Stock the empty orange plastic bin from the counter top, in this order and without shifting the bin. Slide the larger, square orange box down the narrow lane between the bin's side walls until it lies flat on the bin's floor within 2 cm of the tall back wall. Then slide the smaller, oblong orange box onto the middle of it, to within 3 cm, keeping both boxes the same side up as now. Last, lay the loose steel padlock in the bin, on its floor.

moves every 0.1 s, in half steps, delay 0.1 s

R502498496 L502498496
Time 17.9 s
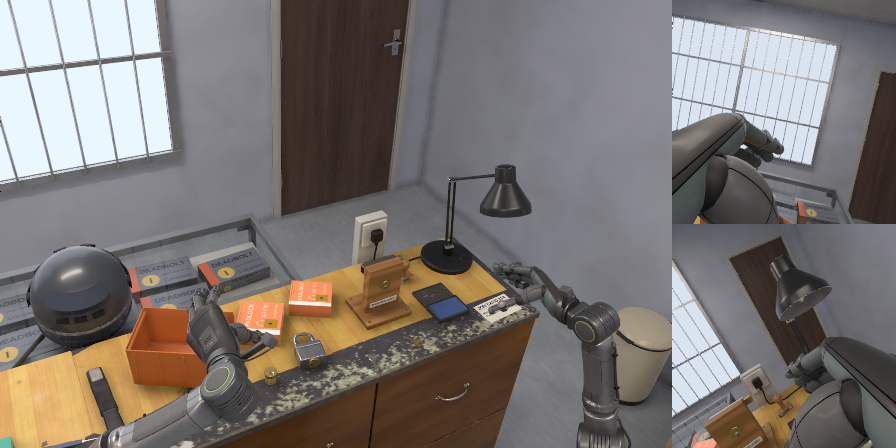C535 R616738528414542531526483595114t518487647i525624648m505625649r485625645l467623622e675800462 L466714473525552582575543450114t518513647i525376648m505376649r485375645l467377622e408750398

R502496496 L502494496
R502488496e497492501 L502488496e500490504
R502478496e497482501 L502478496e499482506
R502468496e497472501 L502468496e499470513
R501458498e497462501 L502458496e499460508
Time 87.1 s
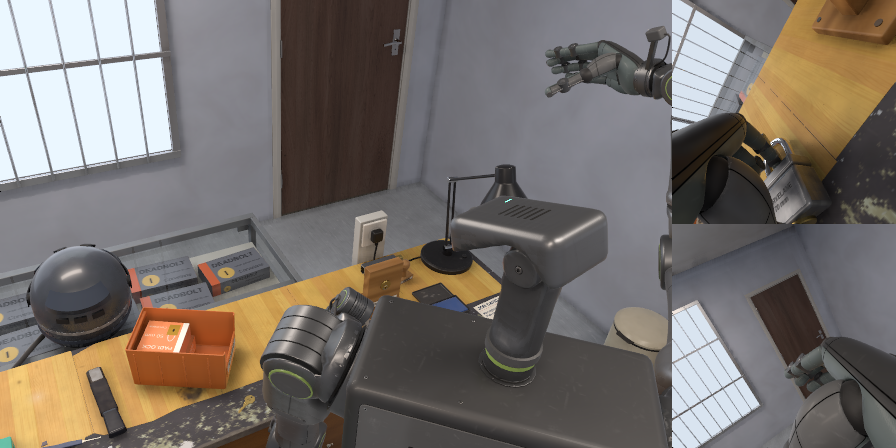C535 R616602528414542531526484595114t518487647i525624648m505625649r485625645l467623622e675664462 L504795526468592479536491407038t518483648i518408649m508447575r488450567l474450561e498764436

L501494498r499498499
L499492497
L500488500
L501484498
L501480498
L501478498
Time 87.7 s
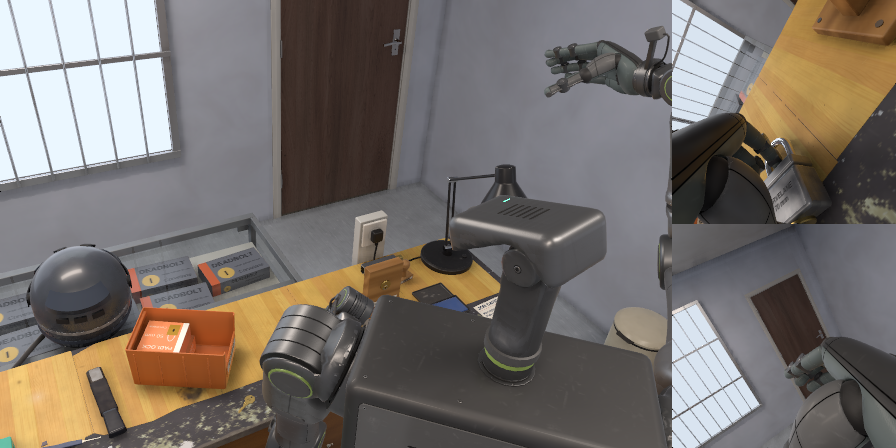C535 R616602529414542530526484595114t518487647i525624648m505625649r485625645l467623622e675664462 L504793526468592478536491407038t518483648i519407649m508446575r488449567l474450561e498764436

Lt503459489i503540488
hold
L503486499
hold
Lt501460490i506537490
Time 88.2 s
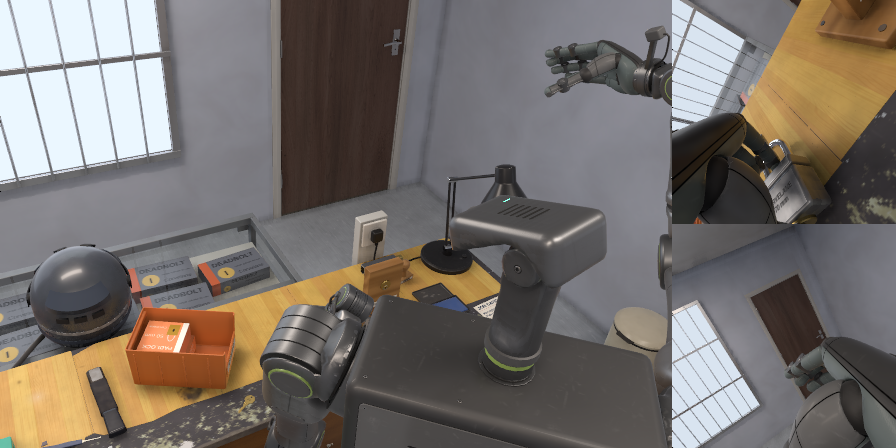C535 R616602529415542531526484595114t518487647i525624648m505625649r485625645l467623622e675664462 L504792526468592478536491407038t519483648i516408649m508446575r488449567l474450561e498764437

Lt501462490i506536490
L502484496
L502476496t501463491
L495458496502502501500
L487444494503504503500t501461491i505537490
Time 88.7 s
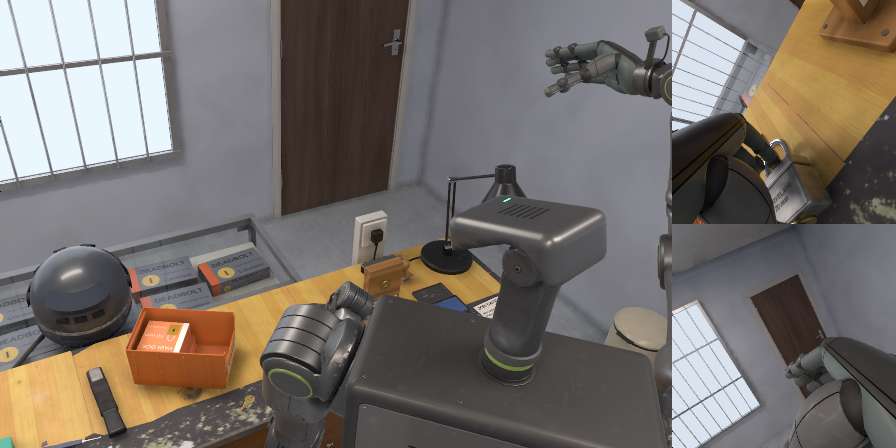C535 R616602529414542530526484595114t518487647i525624648m505625649r485625645l467623622e675664462 L503788526468592479536491407038t519483648i517408649m508446575r488449567l474450561e497764438

L472426489506510505500
L456416485511516505500
L436410477513522506500
L421408475515526507500t500460490i504538489
L411410473516528507500
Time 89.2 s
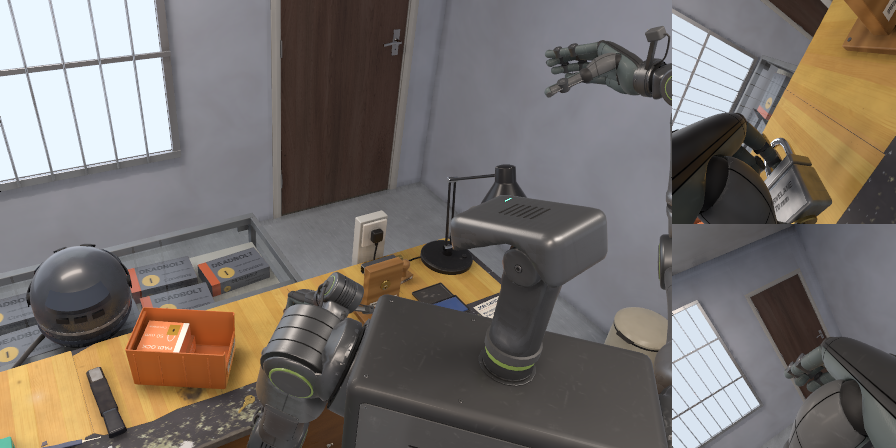C535 R616602529414542530526484595114t518487647i525624648m505625649r485625645l467623622e675664462 L493773524463592490525499403038t519483648i518408649m508446575r488449567l474450561e484763437

L407414473516526507500
L402424473513522506500
L398438474
L391458475497502501500
L385474477490492498500
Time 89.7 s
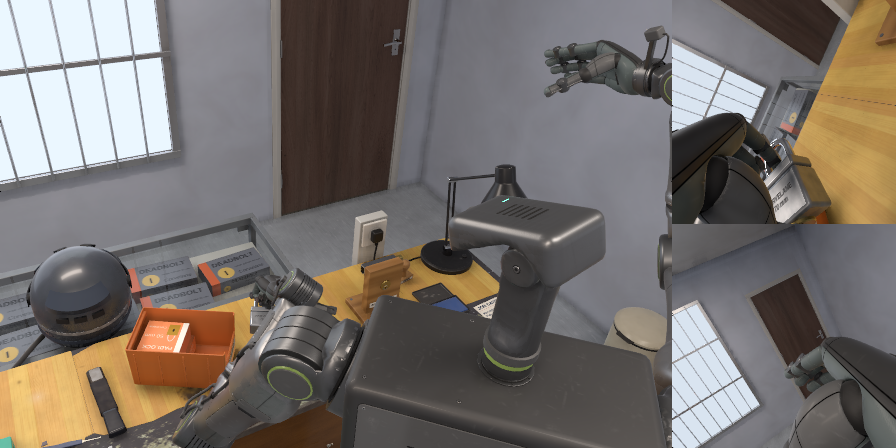C535 R615602529415542531526484595114t518487647i525624648m505625649r485625645l467623622e675664462 L469759519459591502511507401038t517483648i518408649m508446575r488449567l474450561e447750432

L380488479485484495500t503461490
L379494481484480493500
L390498481484480493500
L404496483487482494500
L431494487490486498500
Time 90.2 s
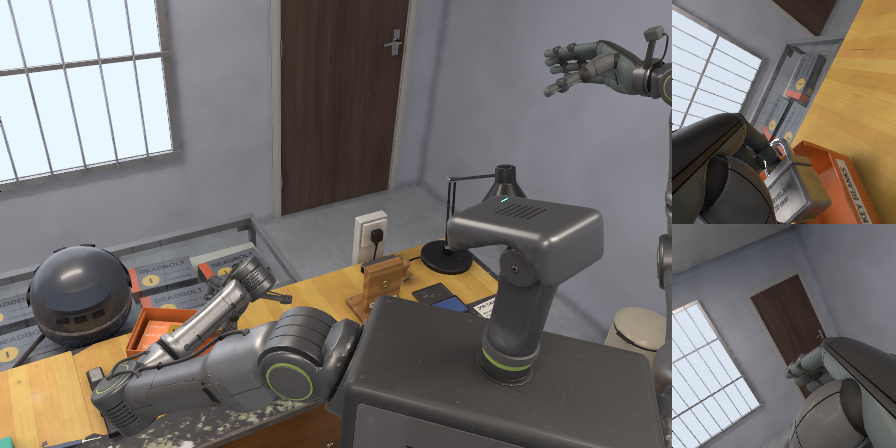C535 R615602529415542530526484595114t518487647i525624648m505625649r485625645l467623622e675664462 L446760515464592487523495403038t518483648i518408649m508446575r488449567l474450561e419724430

L454494490492490499500
L478492495
hold
hold
hold
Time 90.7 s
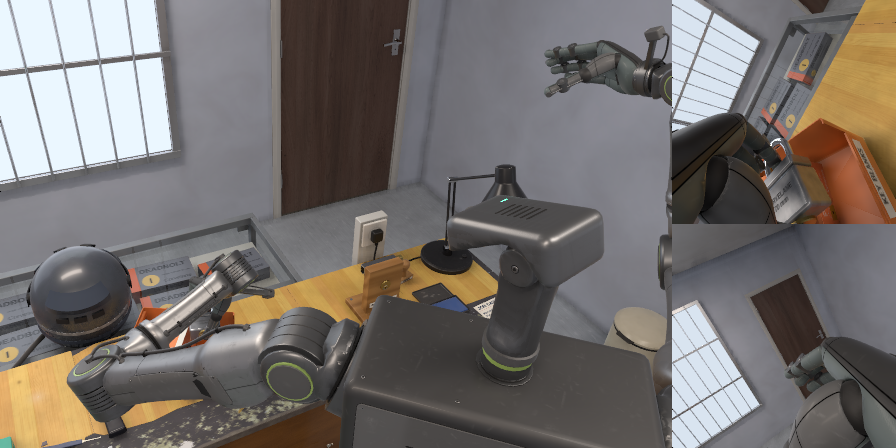C535 R616602529414542530526484595114t518487647i525624648m505625649r485625645l467623622e675664462 L440760514466592482527491404038t518483648i518408649m508446575r488449567l474450561e414718429

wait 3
L504492495
hold
L504490495
hold
hold
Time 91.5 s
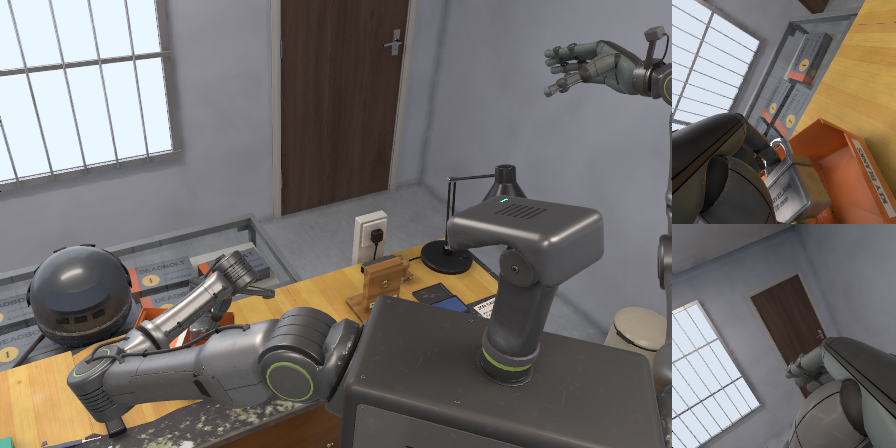C535 R615602529415542530526484595114t518487647i525624648m505625649r485625645l467623622e675664462 L440760513465592482527491404038t518483648i518408649m508446575r488449567l474450561e414718429

L502498496
L499508497
L499530497503498499500
L499548497
L502566496
L502576496
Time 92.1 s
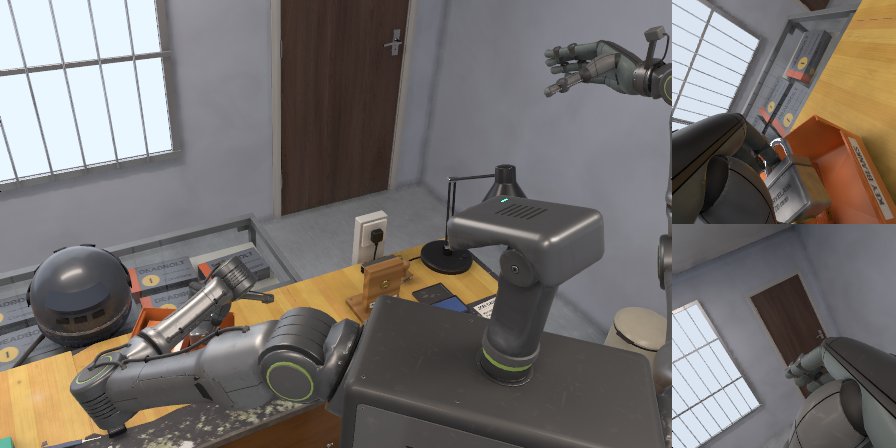C535 R615602529415542530526484595114t518487647i525624648m505625649r485625645l467623622e675664462 L440768513466592482528491404038t518483648i518408649m508446575r488449567l474450561e417724426

L503582497
L503582497
L502578496
L502570496
L502554496
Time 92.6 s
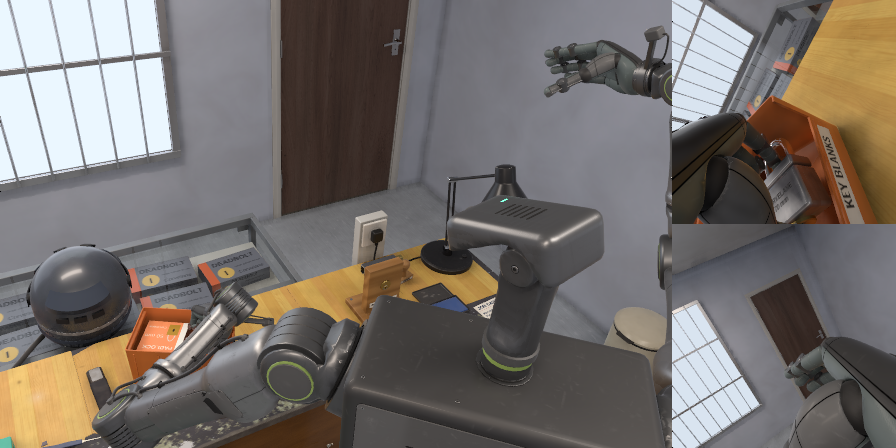C535 R615602529415542530526484595114t518487647i525624648m505625649r485625645l467623622e675664462 L440785514466592482528491404038t518483648i518408649m508446575r488449567l474450561e427738420

L503538497
L503520497
L503510497
hold
hold
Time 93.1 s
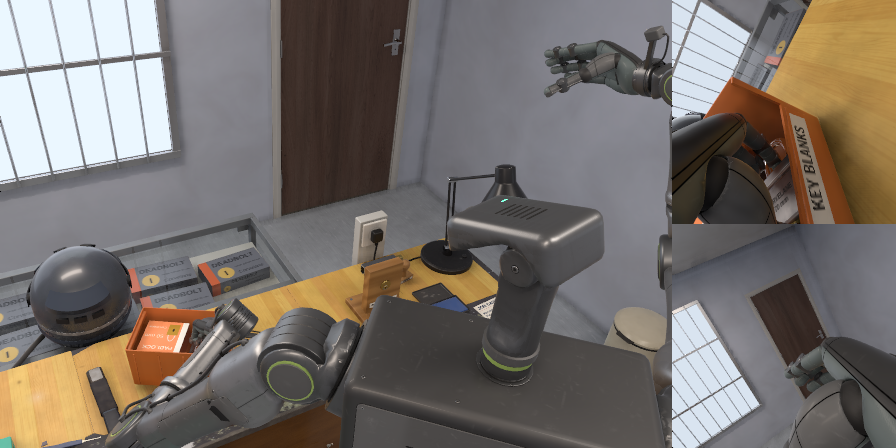C535 R615602529415542530526484595114t518487647i525624648m505625649r485625645l467623622e675664462 L440794513466592482528492404038t518483648i518408649m508446575r488449567l474450561e431742418

hold
hold
L502500496500500500500t501480497i502519497
Lt501500500i501500500
Lt500501500i500499500
hold
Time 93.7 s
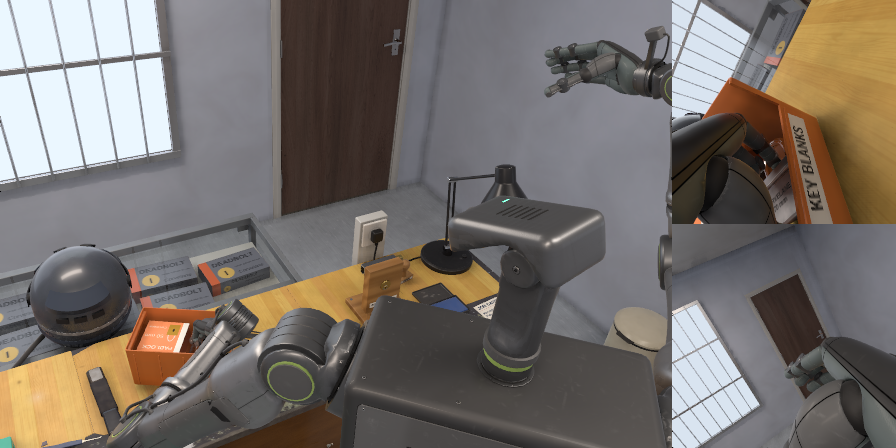C535 R616602528414542531526484595114t518487647i525624648m505625649r485625645l467623622e675664462 L440794513466592482528492404042t517485648i517405649m508446575r488449567l474450561e431742418

Lt500501500i500501500
Li501500500
Lt500504500i500496500m500500501r500500501
Li500495500m500501506r500500504l500500503
Lt500501500i500497500m500501507r500501505l501502506
L501496498t500499500i500501500m500500507r500503507l501504505
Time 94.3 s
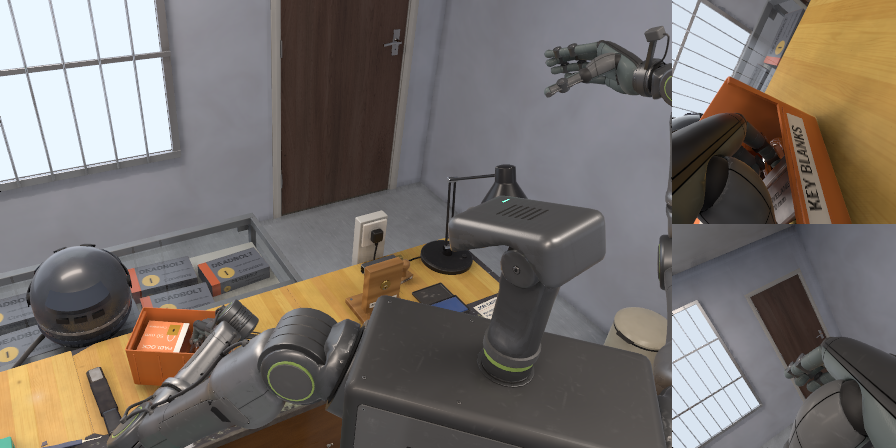C535 R616602529414542531526484595114t518487647i525624648m505625649r485625645l467623622e675664462 L440794513466592482528492404047t518488648i518401649m508447580r488449570l474451564e431742418

Lt500498500m500500507r500502506l501502505
Lm500501506r500500502l500500502
Lr500500502l500500502
Lt500499500m500501502r500500502l500500502
L501494498
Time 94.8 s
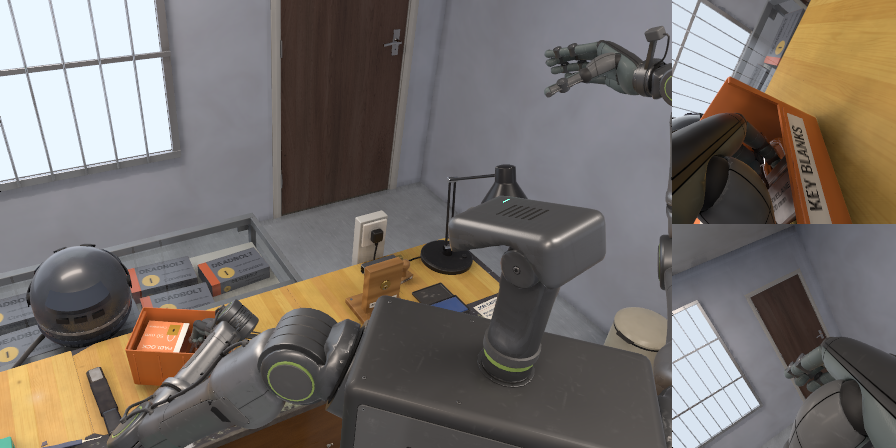C535 R615602529414542530526484595114t518487647i525624648m505625649r485625645l467623622e675664462 L440794513466592482528492404043t518486648i518402649m508448588r488451577l474453570e431742418

L501490498r500500502l501500502
L501478498r500501501
L502464496r500501501
L503446497
L503428497
L505410498
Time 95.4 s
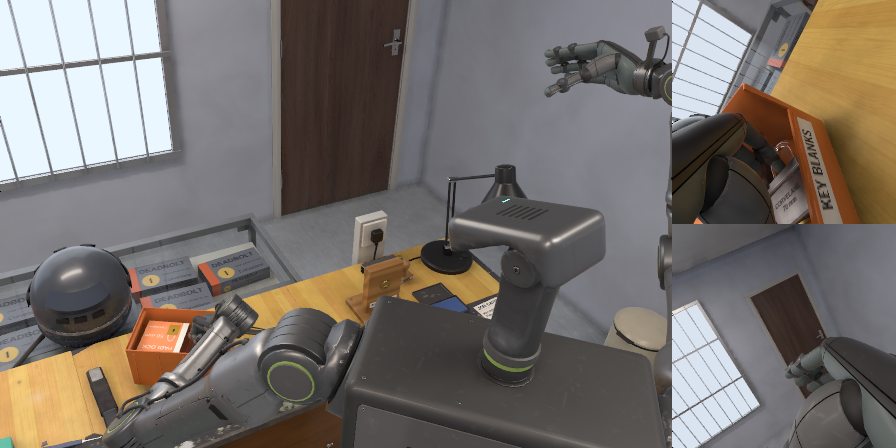C535 R615602529414542530526484595114t518487647i525624648m505625649r485625645l467623622e675664462 L440788513466592482528492404043t518486648i518402649m508448588r488452578l475453571e427738420

L505398498
L507394494503500499500
L508396486507500499500
L511404476515502496500
L515414467521502492500
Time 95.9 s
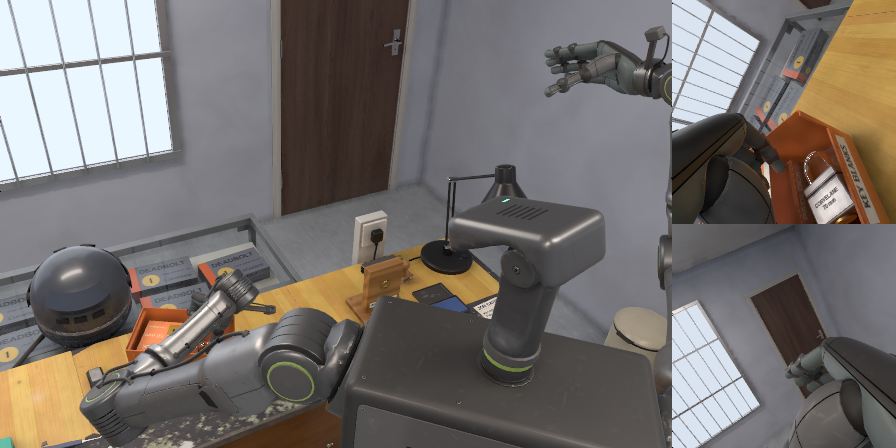C535 R616602529414542530526484595114t518487647i525624648m505625649r485625645l467623622e675664462 L441767513466593486527495404043t518486648i518402649m508448588r488452578l475453571e415722424

L516426459528504491500
L517436453535504490500
L517442448539506487500
L519444447541506488500
L520448450537506486500
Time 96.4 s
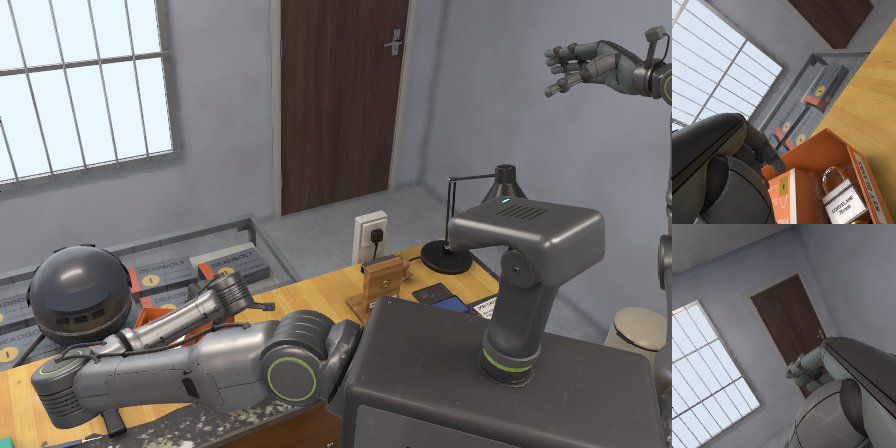C535 R615602528414542530526484595114t518487647i525624648m505625649r485625645l467623622e675664462 L445751504474596513524519405043t518486648i518403649m508448588r488452578l475453571e401699414

L518456455534506489500
L514464465526504490500
L512476474519504493500
L507484484511502496500
hold
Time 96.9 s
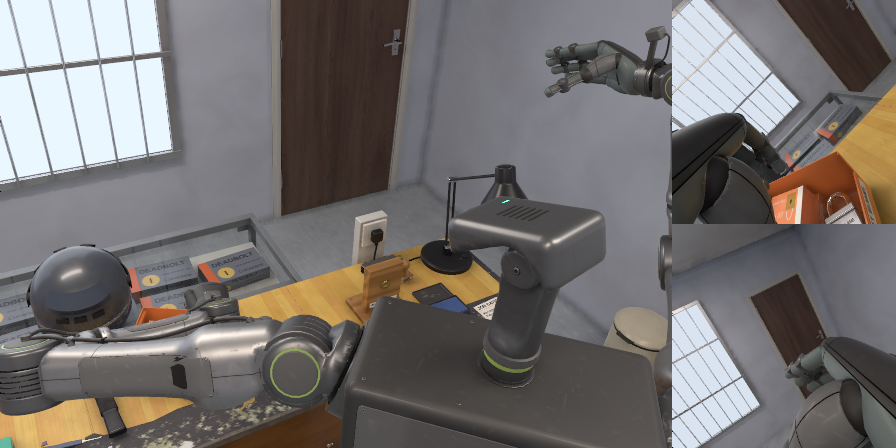C535 R616602528414542531526484595114t518487647i525624648m505625649r485625645l467623622e675664462 L449744499481593531523535409043t518486648i518403649m508448588r488452578l475453571e397685406

L501496494503500499500
L502496496
hold
hold
hold
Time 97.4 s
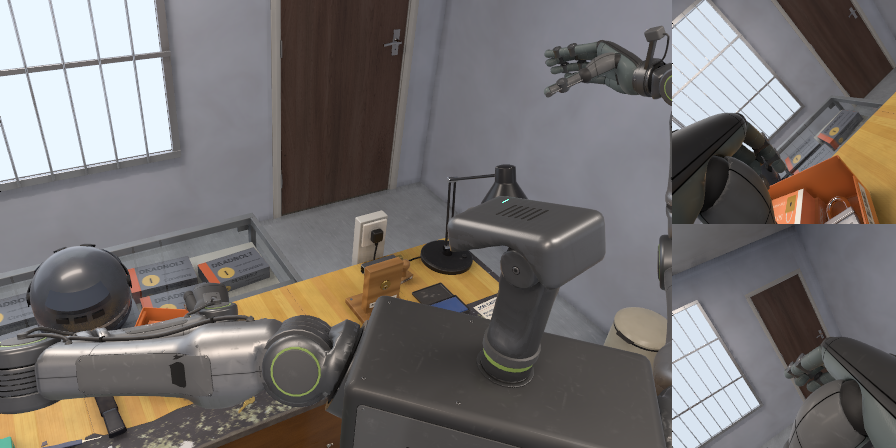C535 R615602529414542530526484595114t518487647i525624648m505625649r485625645l467623622e675664462 L449744498481593532523536410043t518486648i518403649m508448588r488452578l475453571e397685406

hold
hold
hold
hold
hold
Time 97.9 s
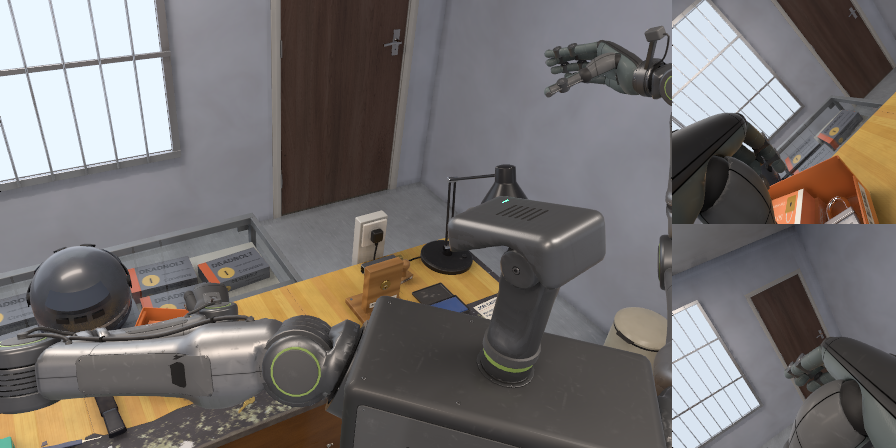C535 R615602529414542530526484595114t518487647i525624648m505625649r485625645l467623622e675664462 L449744498481593532523536410043t518486648i518403649m508448588r488452578l475453571e396685406

done
